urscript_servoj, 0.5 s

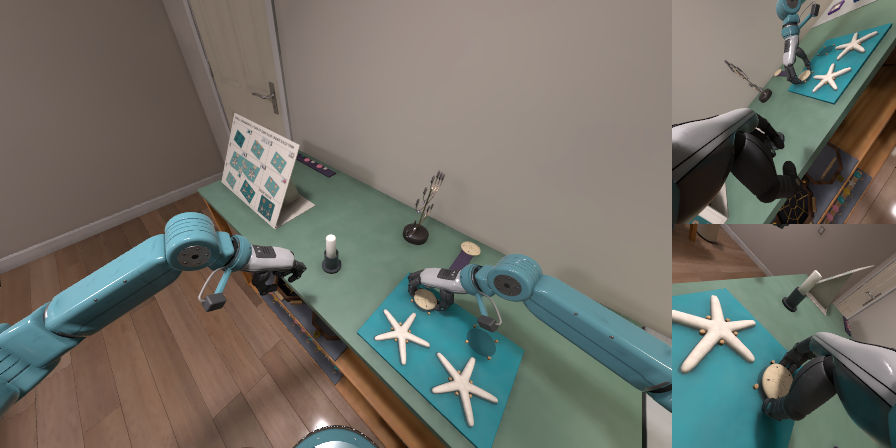R joints 25 54 -35 112 61 -54 -14, 439 -236 24, 0 -1 -100, 66 75 0, 52, tips 15 15 124, 22 81 125, 4 82 125. L joints 46 44 -47 123 61 -71 0, 422 118 121, 0 0 -100, -50 86 0, 13, tips 18 -27 107, 18 -67 107, 7 -43 74. Torso joints 291. Base. Head 0 44. Camera 156 0 570, 72 0 -70, 0 -100 0
servoj([0.4278, 0.9431, -0.6103, 1.9468, 1.0638, -0.9496, -0.2420]) # right
rq_move(118) # right
set_thumb([0.015, 0.015, 0.124]) # right
set_index([0.022, 0.081, 0.125]) # right
set_middle([0.004, 0.082, 0.125]) # right
servoj([0.8029, 0.7758, -0.8240, 2.1490, 1.0575, -1.2467, 0.0044]) # left
rq_move(221) # left
set_thumb([0.018, -0.027, 0.107]) # left
set_index([0.018, -0.067, 0.107]) # left
set_middle([0.007, -0.043, 0.074]) # left
set_torso([0.291])
set_base([0.000, 0.000, 0.0000])
set_head([-0.0016, 0.7690])

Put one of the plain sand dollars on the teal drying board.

rq_move(111) # right
set_thumb([0.015, 0.014, 0.124]) # right
set_index([0.021, 0.083, 0.125]) # right
set_middle([0.004, 0.083, 0.125]) # right
set_head([-0.0044, 0.7696])
